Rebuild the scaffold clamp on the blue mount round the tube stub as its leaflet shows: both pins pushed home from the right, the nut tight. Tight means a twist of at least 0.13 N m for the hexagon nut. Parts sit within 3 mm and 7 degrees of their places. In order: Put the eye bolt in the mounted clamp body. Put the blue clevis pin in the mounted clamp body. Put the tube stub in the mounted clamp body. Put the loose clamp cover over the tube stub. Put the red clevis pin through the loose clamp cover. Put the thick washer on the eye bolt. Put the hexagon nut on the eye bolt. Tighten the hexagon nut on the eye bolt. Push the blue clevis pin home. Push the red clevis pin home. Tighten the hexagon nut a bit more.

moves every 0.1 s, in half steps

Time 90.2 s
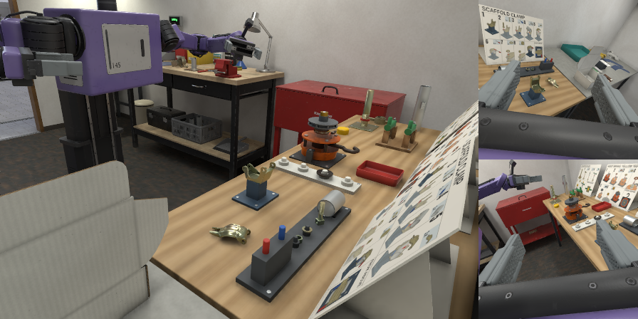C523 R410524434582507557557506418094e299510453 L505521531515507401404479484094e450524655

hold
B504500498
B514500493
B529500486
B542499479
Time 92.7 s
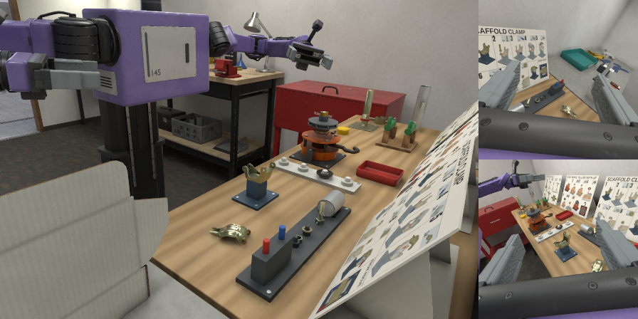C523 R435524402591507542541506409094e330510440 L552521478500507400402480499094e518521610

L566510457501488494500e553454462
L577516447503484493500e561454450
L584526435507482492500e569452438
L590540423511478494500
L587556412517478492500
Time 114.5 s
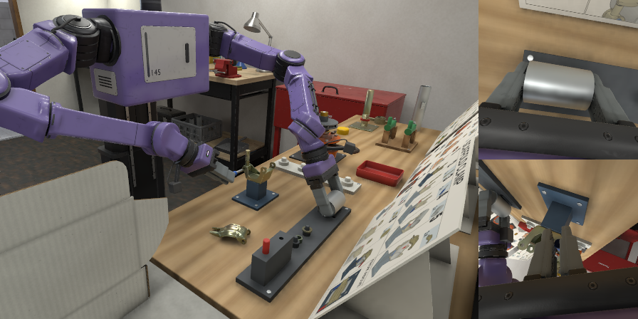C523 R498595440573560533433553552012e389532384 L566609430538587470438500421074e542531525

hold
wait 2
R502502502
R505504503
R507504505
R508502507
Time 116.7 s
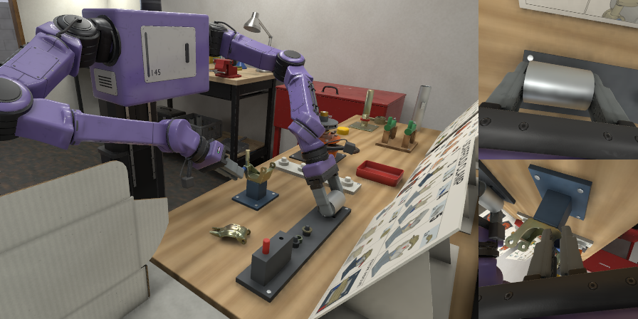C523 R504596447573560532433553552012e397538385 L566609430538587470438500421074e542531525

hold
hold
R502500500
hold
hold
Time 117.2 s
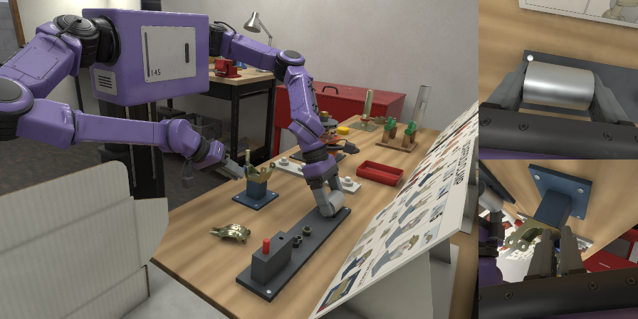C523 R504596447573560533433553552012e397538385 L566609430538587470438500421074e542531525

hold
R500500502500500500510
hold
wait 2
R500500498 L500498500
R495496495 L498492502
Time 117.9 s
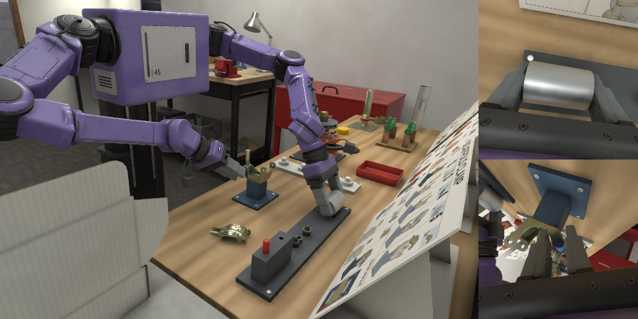C523 R504596448573560533433553552022e397538385 L566609430538587470438500421074e542531525

R486490491 L493478504
R473484481498498498500 L481454508497500497500
R464482475494494499540 L464430512495500495500
R465486471485490499540 L445416520492500491500
R473492471480484500540 L430410525492500491500
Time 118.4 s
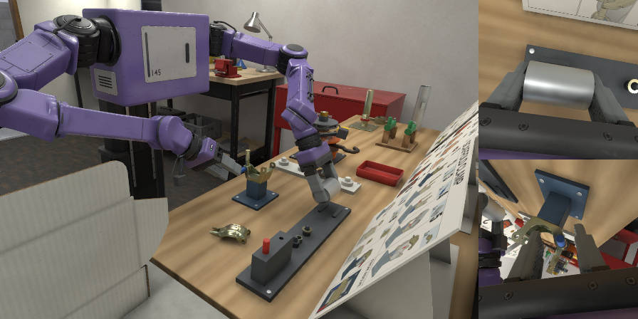C523 R498593443572561532432555548057e391532384 L561598432541585468438500421074e545525529

R482500473473478500500 L416412528492500490500
R488504474469476500500 L408416530492500490500
R491506475467474501500 L402424529494500489500
R491506475467474501500 L398432532492500490500
R491508475467474501500 L395444535492500490500
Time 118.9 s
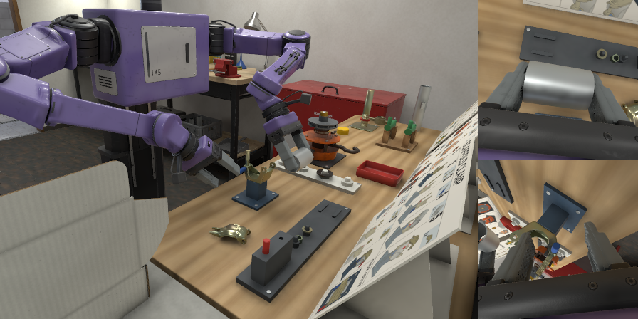C523 R495594437567568530425563521066e391525382 L541580438548579462438500421074e547514533

R493508475467474501500 L394464541492500490500
R493508475467474499500 L401490544494498489500
R492506473467474499500 L415514543494498491500
R492506473467474501500 L438538534494500493500
R492506473467474501500 L460548523495500495500
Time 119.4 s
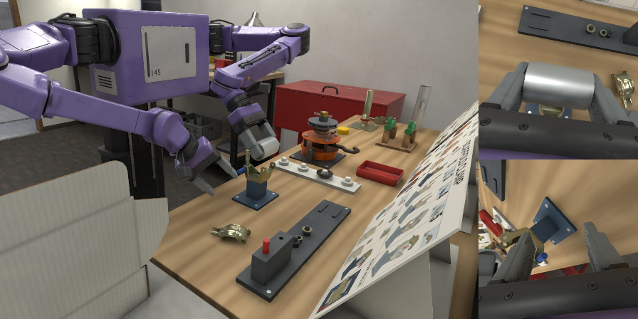C523 R493595431561575525425565489066e392520382 L520579447554573458439500421074e545511528

R493506475467474501500 L480554512e494532483
R492506473465474501500 L493550506e496532489
R492506473465474501500e500494500 L498544500e499530494
R492506473467474499500 L500536500
R492506473467474499500 L502530500
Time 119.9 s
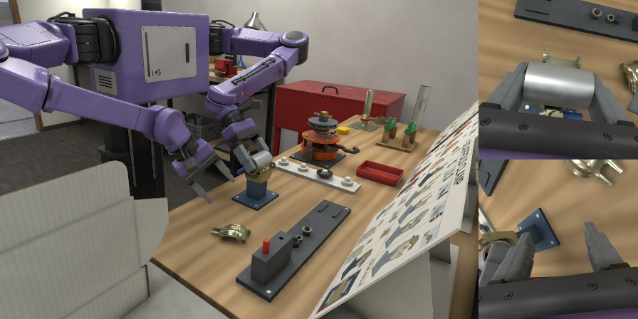C523 R492597425557581516430557457066e392518382 L518590449555572457439500421074e544517525

R492504473467474499500 L502524500
R492504473467476501500 L500516500
R492506473467476501500 L500510500
R494504473467474501500
R494504473467474501500
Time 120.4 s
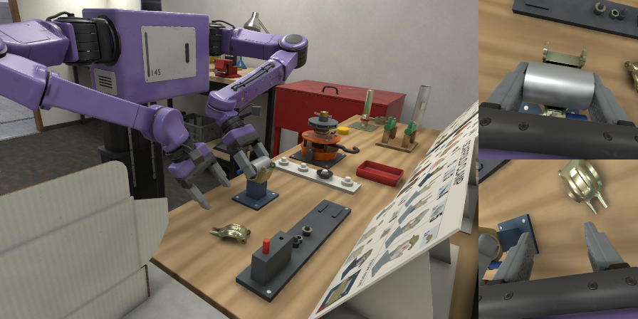C523 R490598419554584506442543431066e392516381 L518593449555572457439500421074e544519525

R494504473467474499500
R494504473467474499500
R494506473467474501500
R494504471467476501500
R496504470467476501500
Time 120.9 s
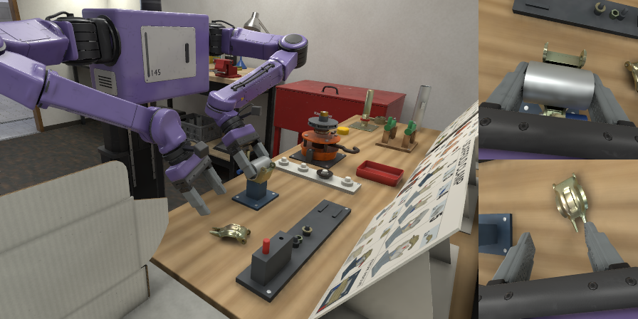C523 R488599413554584496458523412066e392515382 L518593449555572457439500421074e544519524

R494504473467476499500
R495502475469476500500
R495502478473478500500
R497502484480484500500
R500502490488490501500
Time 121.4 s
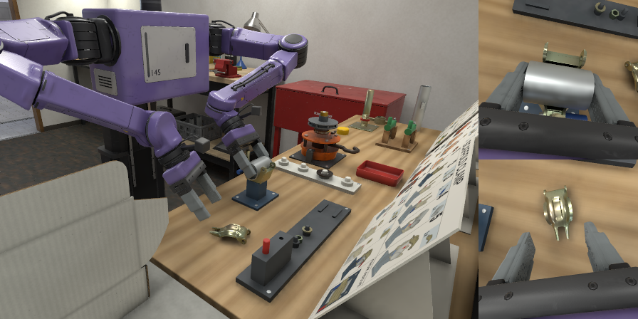C523 R487600408556582487474502403066e391514382 L518593449555572457439500421074e544519524

hold
hold
R500500500
hold
hold
L500500500500500500500
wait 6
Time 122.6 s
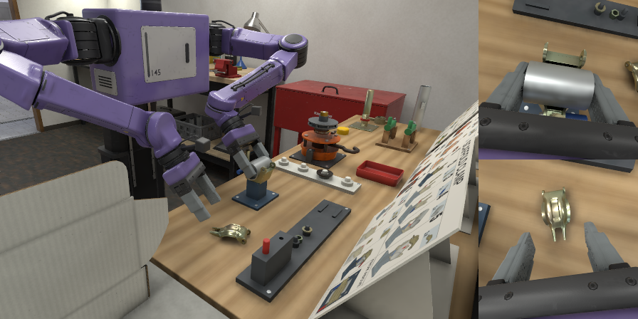C523 R487600407556582486476500403066e391514382 L518593449555572457439500421074e544519524

hold
L500500500500500500520
hold
hold
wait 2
R506508499 L498494502
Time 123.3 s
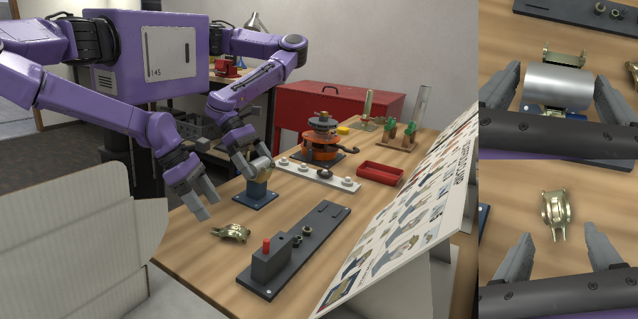C523 R487600407556582486476500403066e391514382 L518593449555572457439500421094e544519524

R512518497500502498500 L497488503
R524534497 L491472506
R534546495500504500500 L488456511
R538550494500504500500 L491444516500504502500
R536546494500504500500 L504440520502508502500
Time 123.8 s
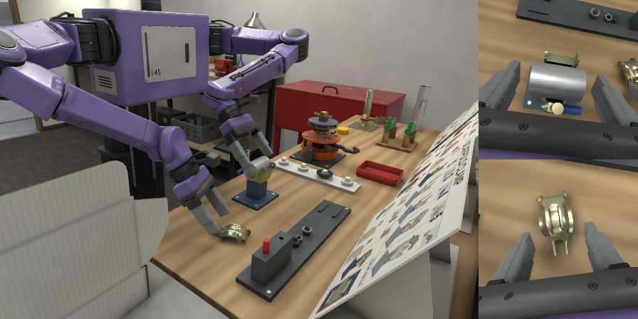C523 R494608406556582485474500404066e400517381 L516585451554572457438500422094e545515526

R524534497 L528442525503514503500
R516520497500500500460 L549448530505520505500
R506510499500500500460 L573458534508526507500
R502504502500500500460 L588468536508530507500
R500502500500500500490 L596484537508532507500
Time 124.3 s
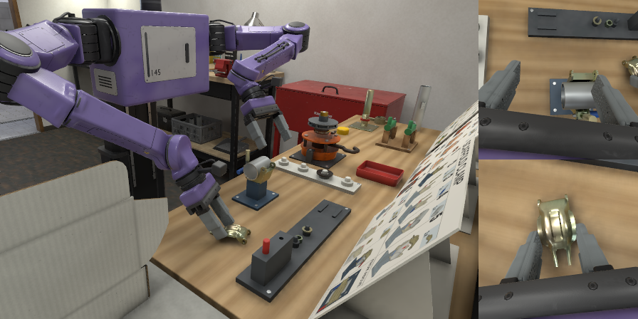C523 R496612405556581484473500404046e405519381 L530575458542576451424500435094e549509549

R500502500500500500490 L596498539508534507500
R500502500500500500490 L591510536508532507500
L583516533505528505500
L565514525505520503500
L545512517502514502500
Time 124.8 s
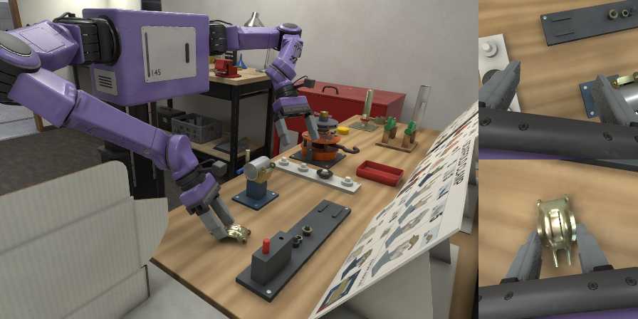C523 R496612405556581484473500404046e405519381 L548577465528580448412500452094e546510573

L524506509502508502500
hold
hold
hold
R500496500
R498484502
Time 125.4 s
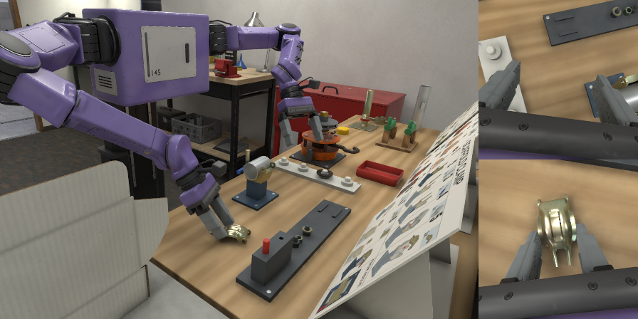C523 R496612405556581485473500404046e405519381 L550578466527581447411500455094e545510575

R500462508498504502500
R499438515499508504500e491476498
R501414524499512504500
R501400535499516506500
R503396542499518506500 L500500500
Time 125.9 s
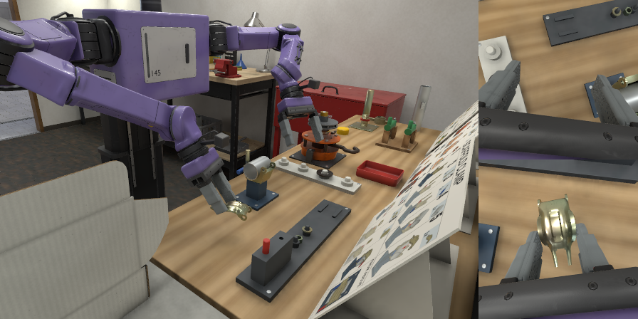C523 R496595410552583480465499406046e404513381 L550578466527581447411500455094e545510575

R503400553500520508500
R506412568500520508500e564450513
R510426586500522508500e591452522
R514444601498522509500e615454533
R518456611498522509500e631452550
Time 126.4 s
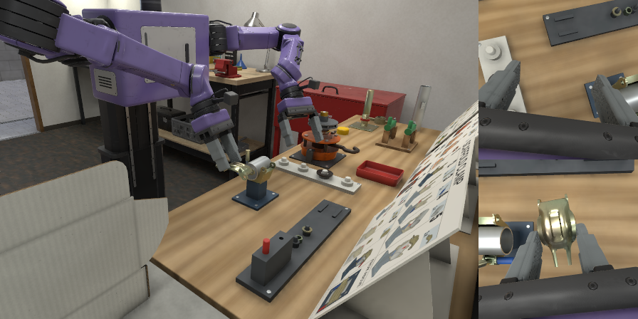C523 R498578427542586471450495413046e419502384 L550578466527581448411500454094e545510575

R524468613500520508500e632454564
R531478608500520508500e627462575
R539492598500518508500e615476580
R544502583499516506500
R540508561501512504500
